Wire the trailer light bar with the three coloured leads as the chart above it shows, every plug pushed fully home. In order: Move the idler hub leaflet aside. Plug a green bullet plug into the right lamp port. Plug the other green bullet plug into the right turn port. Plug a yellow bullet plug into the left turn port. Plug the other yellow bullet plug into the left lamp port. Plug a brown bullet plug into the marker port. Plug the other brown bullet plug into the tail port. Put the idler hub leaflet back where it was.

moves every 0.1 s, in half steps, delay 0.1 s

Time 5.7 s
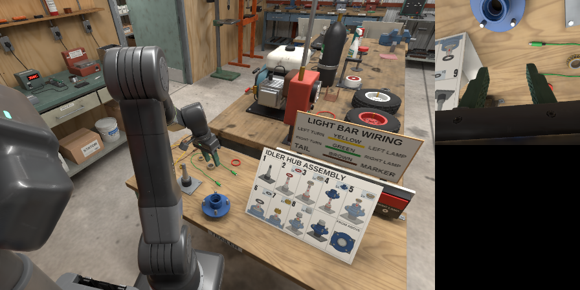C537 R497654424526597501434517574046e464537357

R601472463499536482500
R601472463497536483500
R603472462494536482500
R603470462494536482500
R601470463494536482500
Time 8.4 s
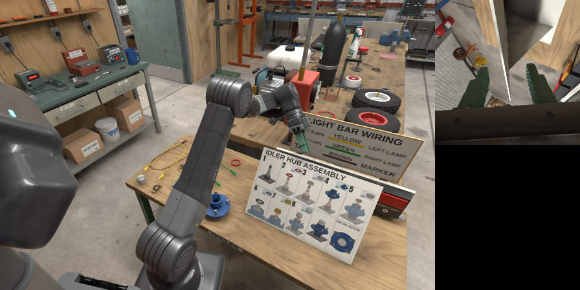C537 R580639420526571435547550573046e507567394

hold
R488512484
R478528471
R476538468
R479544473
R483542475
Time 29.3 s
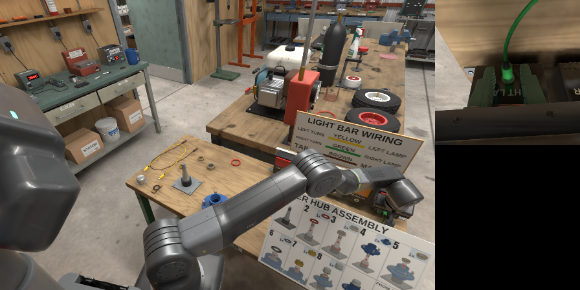C537 R662700393529589534416507554030e561608361

R478480490500494500500
R455462483500486500500
R425454487498474501500
R400466499499464503500
R384476513499458503500
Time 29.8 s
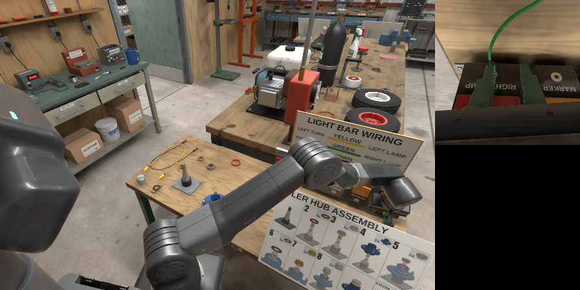C537 R648693391522590538408506538030e555592358

R380484518499456503500
R380490525498454504500
R381494527498454504500
R381498527498454504500
R381498527498454504500
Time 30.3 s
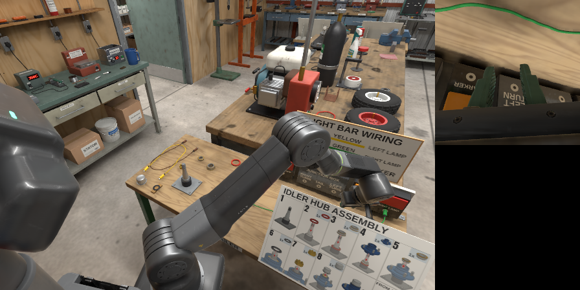C537 R616690397504591542400505498030e544576360

R383498526498454504500
R381496527498454501500
R383498526498454501500
R383498526497454502500
R383498523497454502500
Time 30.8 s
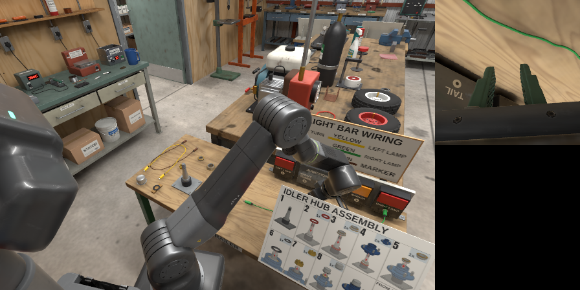C537 R588690403487591538408504461030e535569364

R383496523497454502500
R383496523497454502500
R386498524498456501500
R389500522498456501500
R391502521498458501500
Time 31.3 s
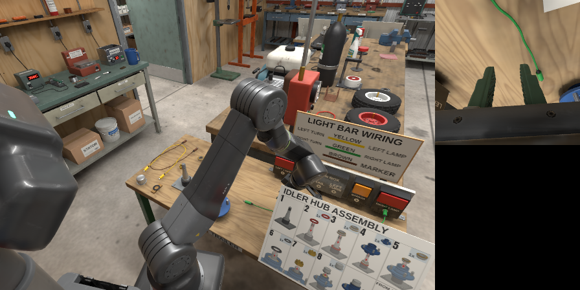C537 R555690410471592526435501424030e520561373

R396508520498460501500
R402516519497462499500
R429530514497472499500
R459538510500484500500
R483526503
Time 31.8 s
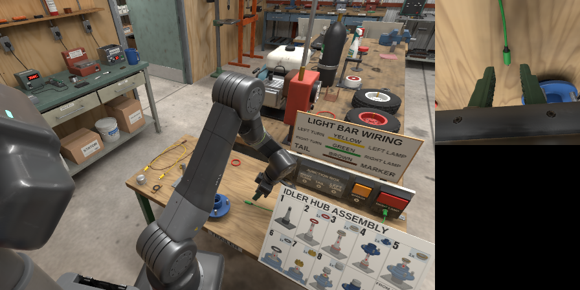C537 R534695414466593515459500409030e512560380

R494508501
hold
hold
R490514503500504500493
R482532509500508500500
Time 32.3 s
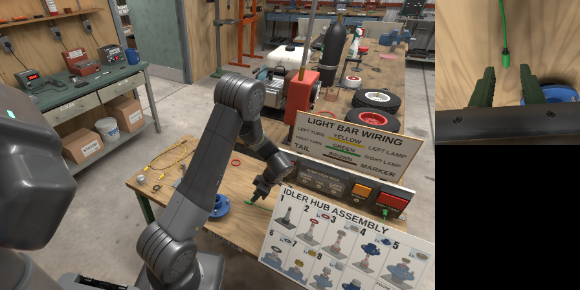C537 R533699415466593515459500409030e513563384

R479544512500508500500
R478546511
R482540509500502500500
R487528505
R494512501
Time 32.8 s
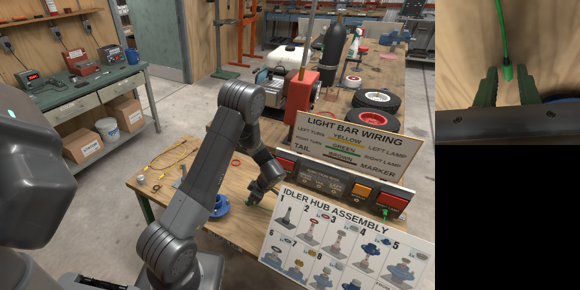C537 R528710418466593516456500410023e515570391

hold
hold
R497498499500500500476
hold
hold
R499500498
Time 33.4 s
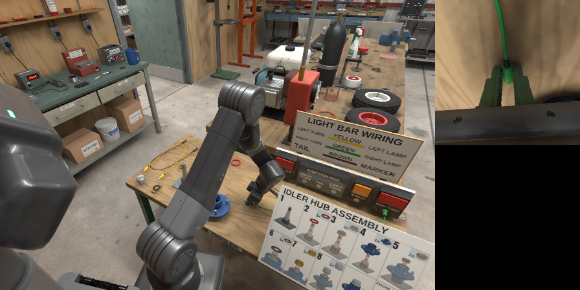C537 R528710418466593516456500410012e515570391

hold
hold
R502470499500508500500
R507442500500516500500
R527426502499534498500
R550428505500550500500
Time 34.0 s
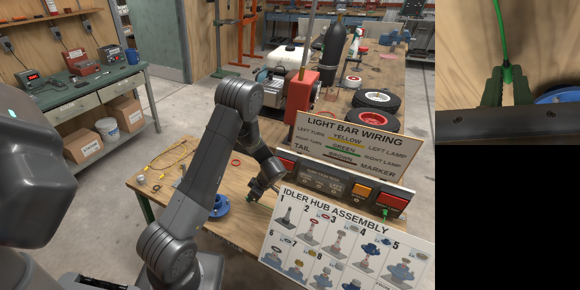C537 R529703418468593519448500415011e513566387

R565444508500558500500
R572464508500560500500
R577482508500560500500
R581490507501560497500
R580496506499562498500
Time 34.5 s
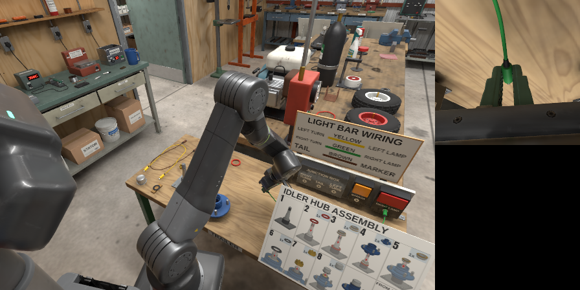C537 R548692421482593533411499454011e513559377

R580496506499562498500
R580498506500560500500
R581500507502560499500
R581502507501562497500
R581506507499562498500
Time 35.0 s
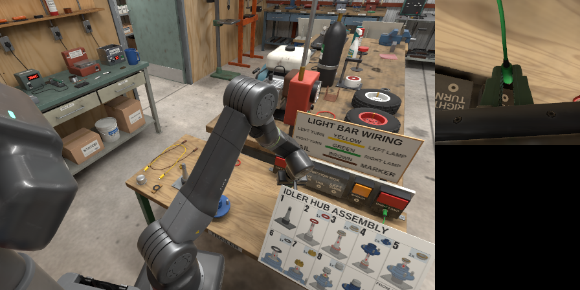C537 R573692423505593537401499515011e519563377

R578514514499558498500
R572524520499552498500
R549532524499538498500
R527536526500522500500
R510524517
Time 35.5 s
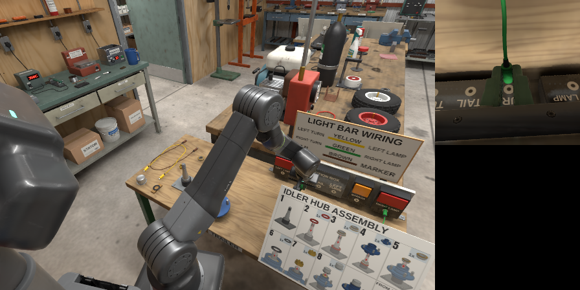C537 R589699429519593531415500553011e525572384

R500508504502502499500
hold
hold
hold
R508498516
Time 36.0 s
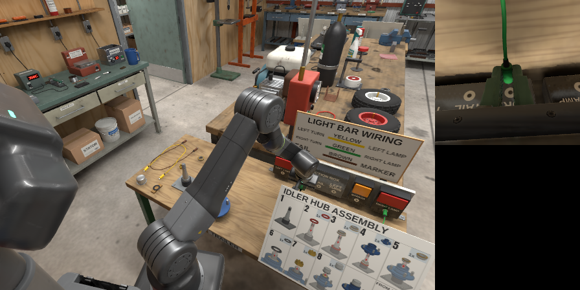C537 R590700430519593532416499554011e526573385

R516498530
R516500527
R511498519
R509496515
R508498514
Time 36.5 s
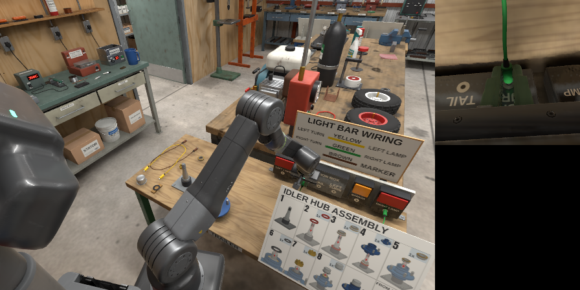C537 R593701435519593531416499554011e527577387

R509500515502500496500
R510500517
R510500517
hold
hold
R503498505502500499500
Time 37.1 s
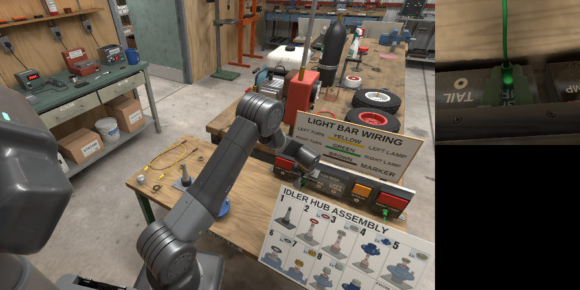C537 R594701437520593531416500554011e527578389

R498496501
R497496499
R496496498500500500500
hold
hold
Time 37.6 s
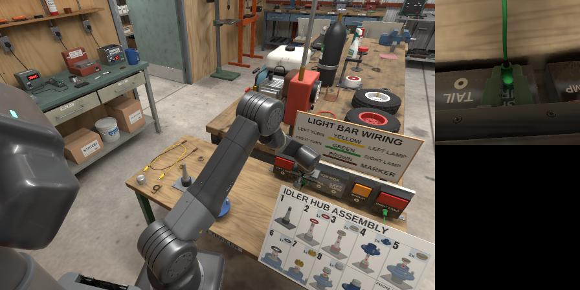C537 R594701437519593531416500554011e527578388

R496496498500500500519
hold
hold
hold
hold
hold
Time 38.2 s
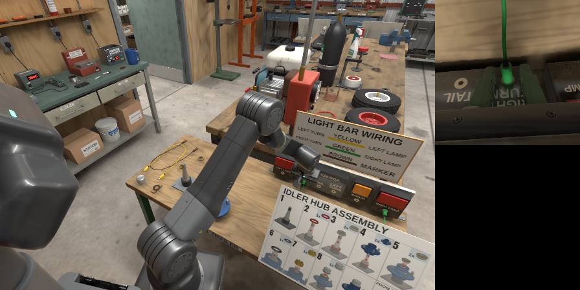C537 R594700437519593531416500554030e527577388

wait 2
R488474488502494499500
R473448479502488499500
R457422479500478500500
R444410489498466501500
R434404502500458500500
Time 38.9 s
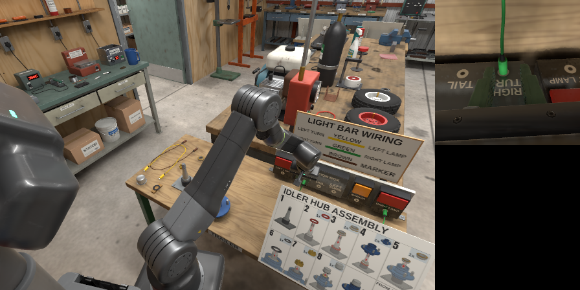C537 R588688434516593533410500543030e520566381

R427408511500452500500
R416420520500446500500
R406436526500442500500
R395452528501442502500
R388464527499442503500
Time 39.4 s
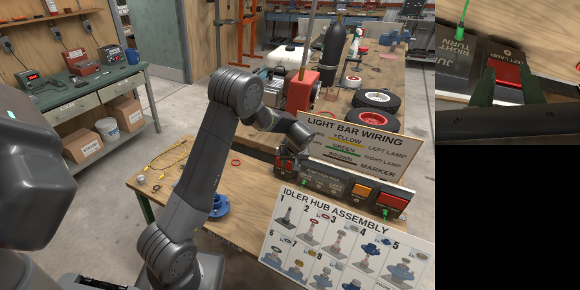C537 R569669437502593537400501503030e508555375

R384476527498444501500
R382484528500446500500
R384492527501446502500
R385494526501446502500
R385498526501448502500
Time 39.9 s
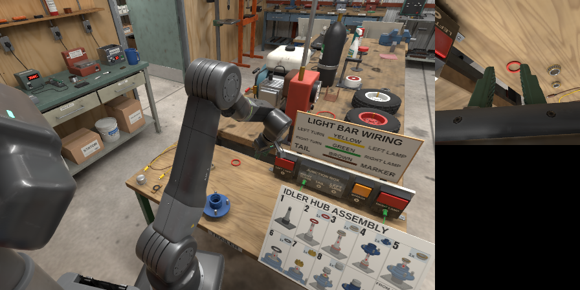C537 R536663445481593532414500449030e494549376

R384498525500448500500
R387498525500448500500
R387498525501450502500
R387498525501450502500
R388498523500448500500
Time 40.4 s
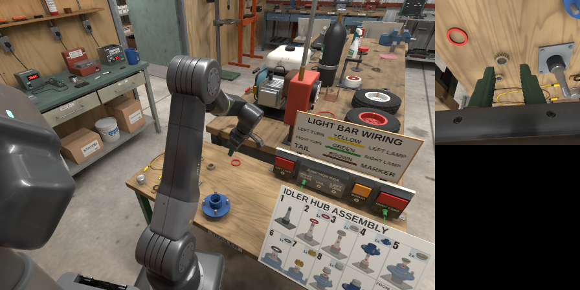C537 R509663452470593521444500417030e485549380

R388498523500448500500
R391500523501450502500
R391500523499450503500
R391500523498448501500
R391502523500448500500
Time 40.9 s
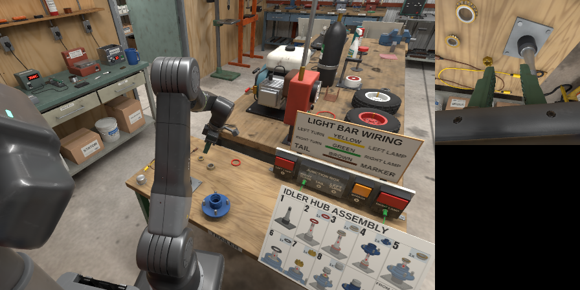C537 R476663459463593502493499400030e471552389

R392508522501448502500
R394514521501446502500
R397524522501446502500
R403536521501444502500
R409548519500444500500
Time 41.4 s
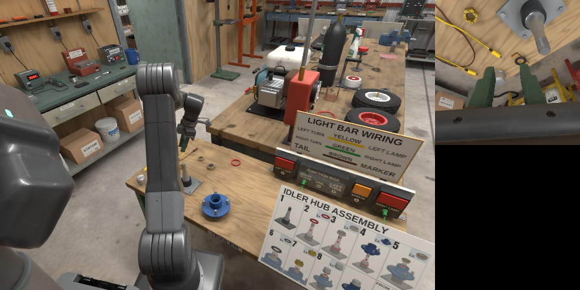C537 R450667465466593486538500407030e459558397

R421566517500446500500
R431578513501450502500
R443584506501454502500
R452582501501460502500
R468572493500474500500
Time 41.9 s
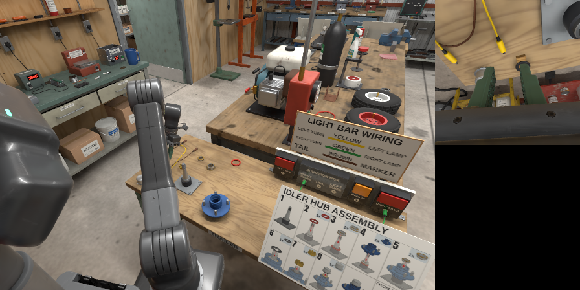C537 R429685469476593471577499436030e444574411

R483556487500486500500
R493528488
R499508494
hold
hold
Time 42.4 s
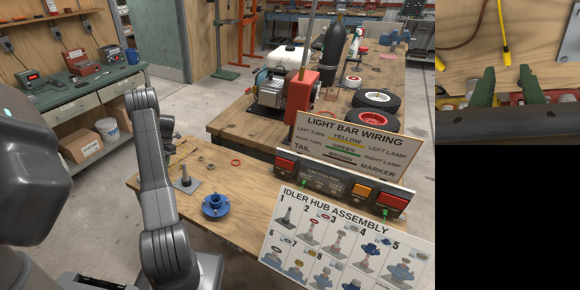C537 R424698467480593468585500447030e439582416

hold
hold
R503498498
hold
R503498498
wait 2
R495514491500498500493
R489532486
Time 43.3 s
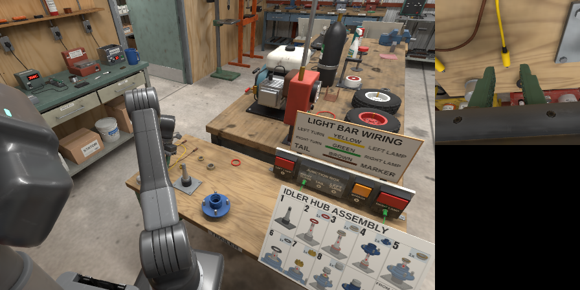C537 R424698467480593468585500447030e439582416

R487544482
R490546483
R492538484
R495528487
R498514492
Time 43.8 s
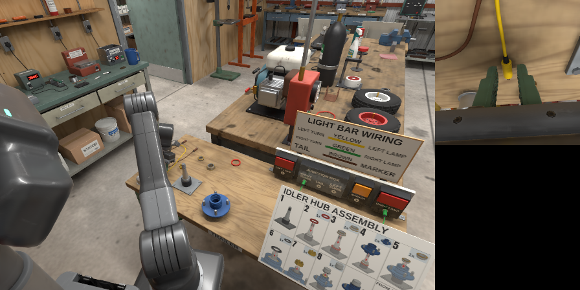C537 R421708463481592467585499448023e436587418

hold
hold
R502498499501500502476
hold
hold
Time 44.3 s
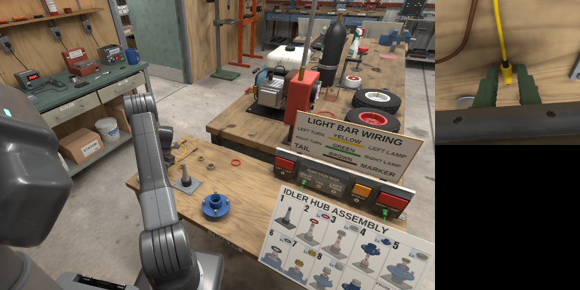C537 R421710463480592467585500448023e436588418

hold
hold
hold
R502472496500504500500
R504442495500508500500
R510410497500516500500
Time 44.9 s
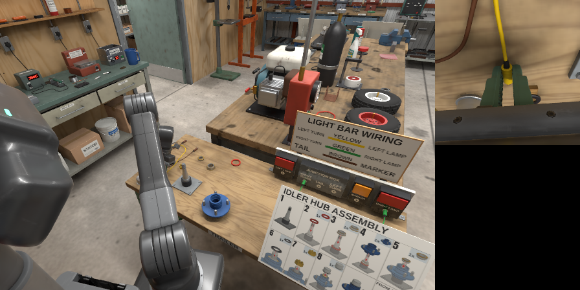C537 R421707463480593468584500446011e437583416

R517392497498524501500
R524380502495530503500
R529380506493536504500
R531382509494540506500
R535384512495544508500
